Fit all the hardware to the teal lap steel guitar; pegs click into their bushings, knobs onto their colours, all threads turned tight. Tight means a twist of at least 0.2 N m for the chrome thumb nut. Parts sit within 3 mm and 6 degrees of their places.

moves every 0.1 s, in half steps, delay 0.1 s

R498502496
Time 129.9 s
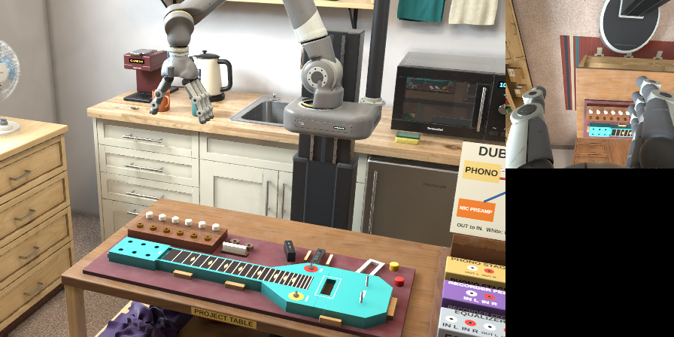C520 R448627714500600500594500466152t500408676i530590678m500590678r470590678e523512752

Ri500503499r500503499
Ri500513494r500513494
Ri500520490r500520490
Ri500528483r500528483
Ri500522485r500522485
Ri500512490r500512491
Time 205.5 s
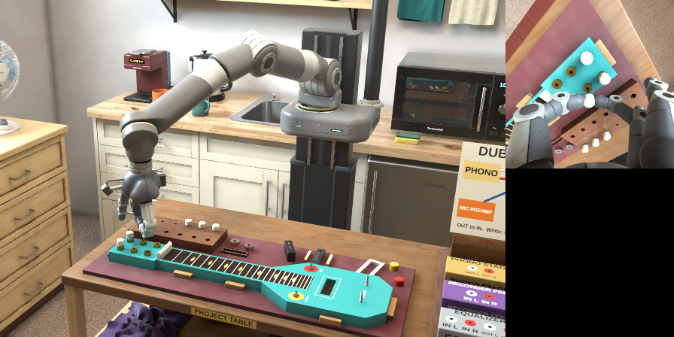C520 R433681613498600506456494590012t500480656i530601674m500515659r470600675e504573662

R498506496498500501500i500496502
hold
hold
hold
hold
R495508496
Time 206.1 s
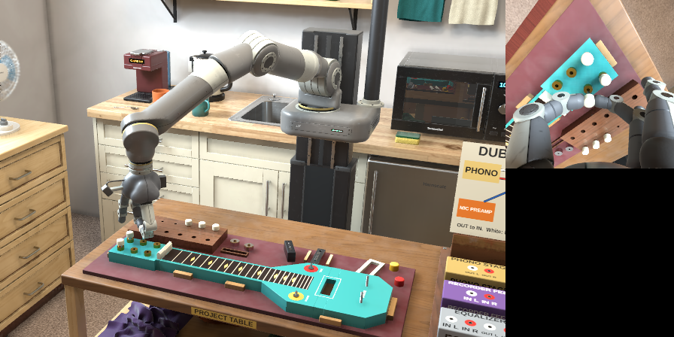C520 R433681613498600505456495590012t500480656i530598675m500515659r470600675e504572662

R495514496502500499500
R496518497
R498516496
R498508496
hold
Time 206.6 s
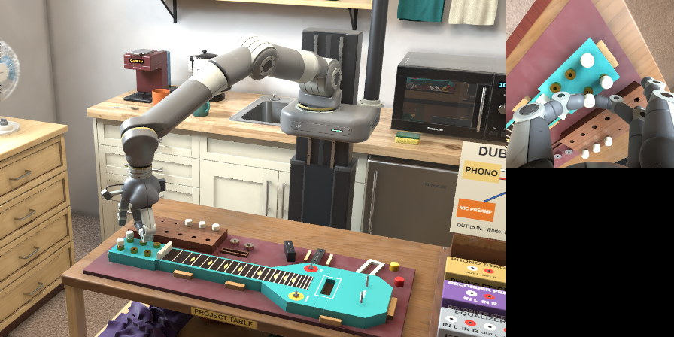C520 R433684613498600506456494590012t500480656i530598675m500515659r470600675e504575661

hold
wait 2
R496512497
R496522497
R498528496
R496532497
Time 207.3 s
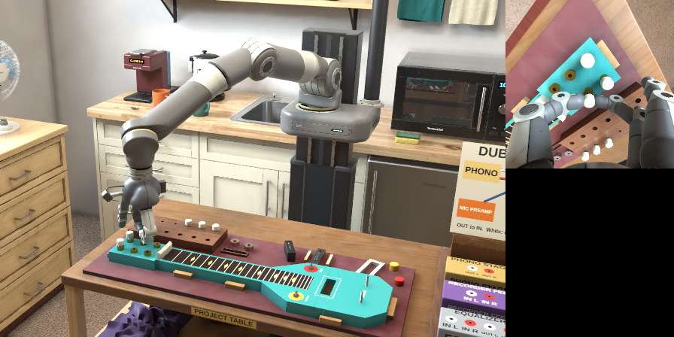C520 R433686613498600505456494590012t500480656i530598675m500515659r470600675e503576661

R496530497
R498534496
R498540496
R496536497
R496538497
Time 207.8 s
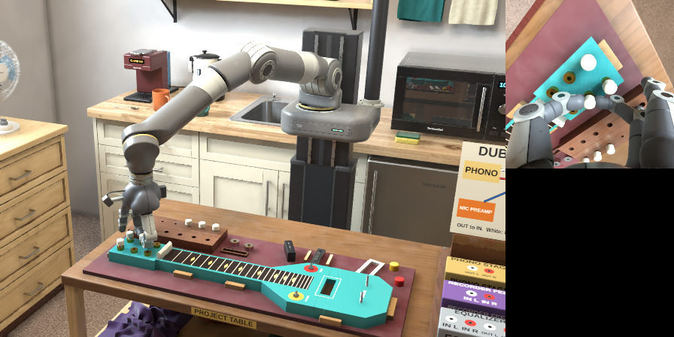C520 R433688613498600505456495590012t500481654i530598675m500516657r470600675e503578661

R496534497
R496524497i500498500m500470484
R496514497
R496506497
R496504497i500499501
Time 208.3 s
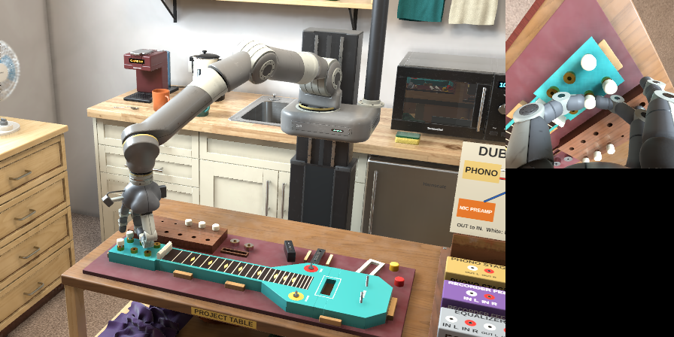C520 R433688613498600505456494590012t500481655i530595676m500516658r470600675e503577661

R496504497
Rm500469481
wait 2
R496506497t500510495m500483491
R496504497t500500499m500499500
Rt500499500m500501500
R496500497t500498500m500502500
R496480497t500497500m500503500
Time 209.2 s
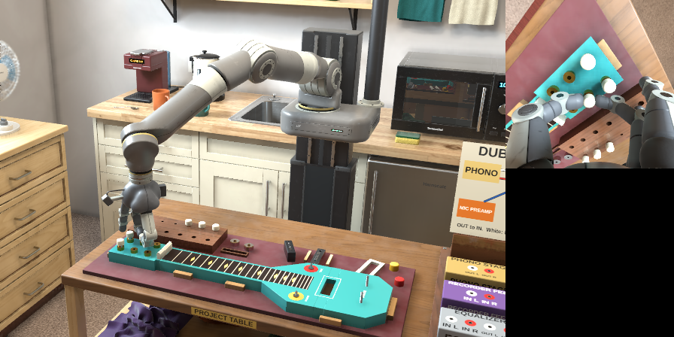C520 R433687613498600506456494590017t500478657i530595677m500518659r470600675e503577661

R500460500t500492500i500509496m500508500r500507496
R520460521t500491501i500517491m500509501r500514491
R543476545499502498500t500495501i500521487m500507501r500519487
R560490566497502499500i500517488r500517488e538382539
R568498575496502497500i500514489r500512491e537388546
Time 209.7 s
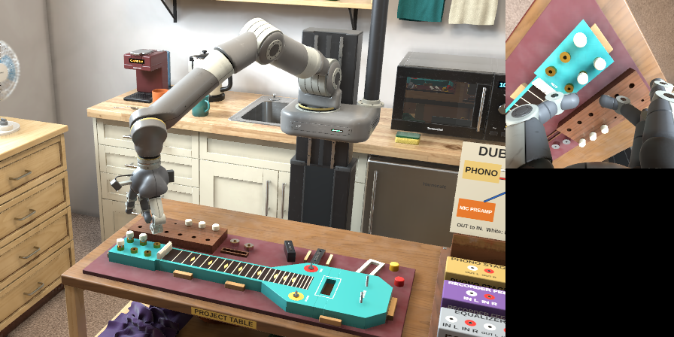C520 R441679623498600504457496590033t500470657i530615665m500527660r470617663e509559665

R569502577496502497500r500507494e535402547
R567506574496502497500i500506495
R559510562
R546516551r500503497
R529522530501500497500r500504496
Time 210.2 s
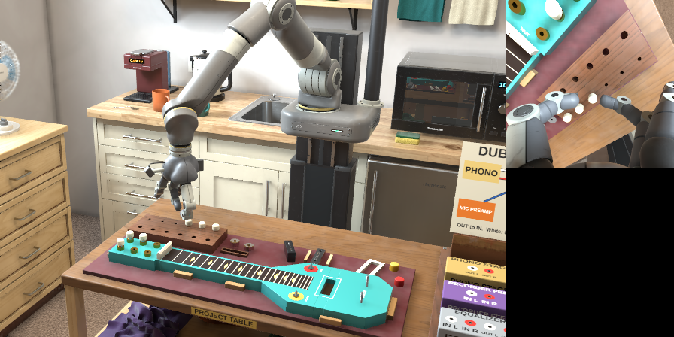C520 R458680641499600500458500591033t500471657i530625657m500527660r470622660e516542674

R514526513
R502520504
hold
R499504498
Rr500505496
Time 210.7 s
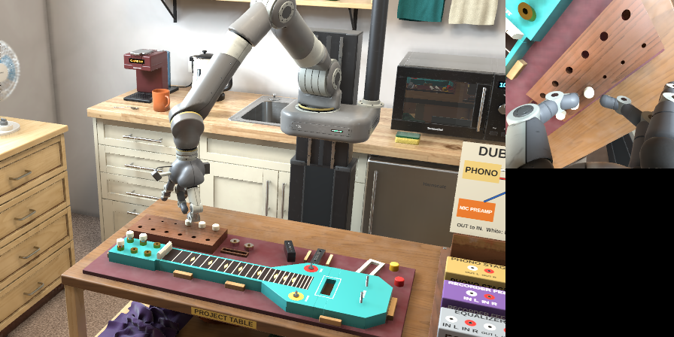C520 R460683643500600500458500591033t500471657i530625657m500527660r470622660e515542674

hold
Rr500503497
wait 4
R499502498
hold
hold
hold
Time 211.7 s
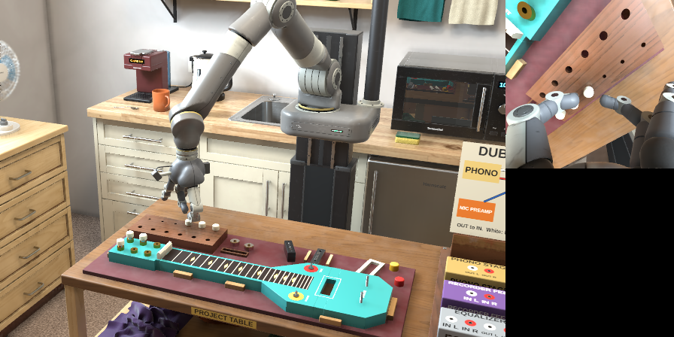C520 R460683644500600500458500591033t500471657i530625657m500527660r470625656e515542674

R499526498t500505500m500495500
R501546497
R500540496m500495500r500499501
R498520496t500503500m500495500
Rm500495500
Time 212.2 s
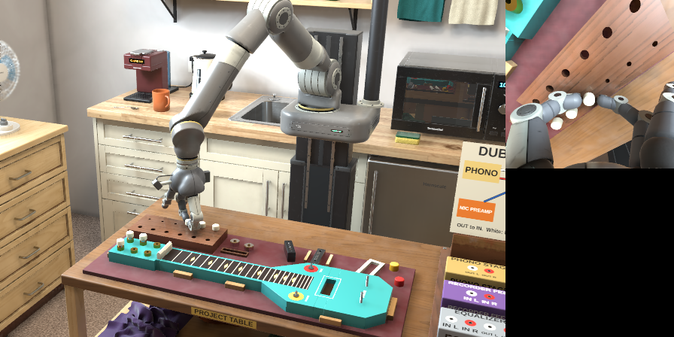C520 R460690643500600501458500591023t500475657i530625657m500521660r470625657e513546672

Rt500503500m500495500
Rt500503500m500495500
R499504498t500504500m500495500
Rt500502499m500495498
Rt500510495i500497503m500483490r500494505
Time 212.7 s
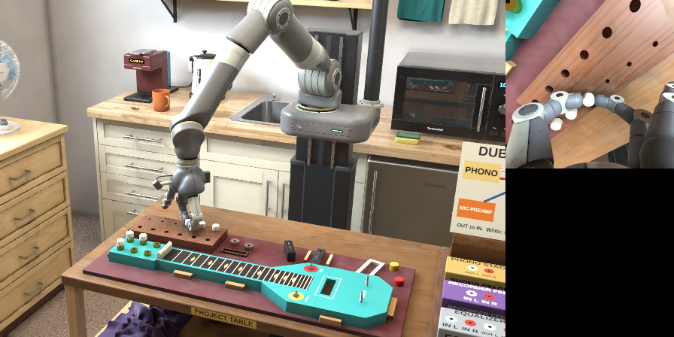C520 R460690644500600500458500591015t500478658i530625657m500516661r470624657e513546672

R499500498t500517490i500493506m500473481r500493506
R499474498t500519489i500491508m500471479r500493506
R496446493500496500500t500520489i500492506m500470479r500492506
R483434475500478500500i500492506r500492506
R466440455501454502500i500493505r500492506
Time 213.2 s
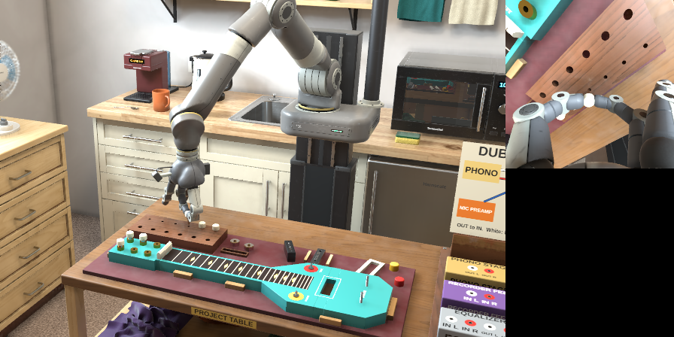C520 R459680642500600500451500587012t500480657i530611668m500515659r470614666e516541674

R446464429503426501500r500492505
R435488412503406501500r500492505
R430502408503396501500
R430504408501394502500i500502499r500494504
R431504409499398503500
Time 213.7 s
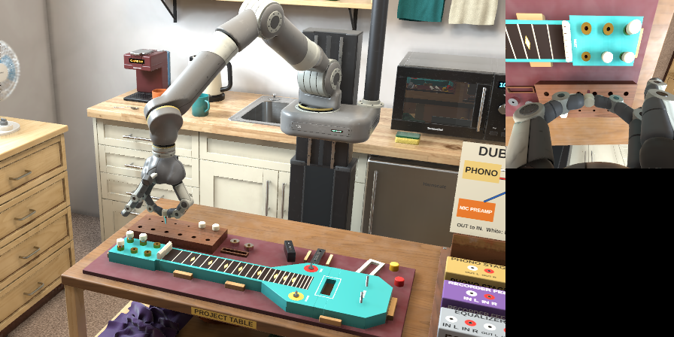C520 R443674620498600501402498519012t500480657i530606672m500515659r470604673e504554672

R433506413499404503500
R440516423499420503500r500500499
R451526435497440504500
R469530457496466502500
R484532477498488501500r500496502
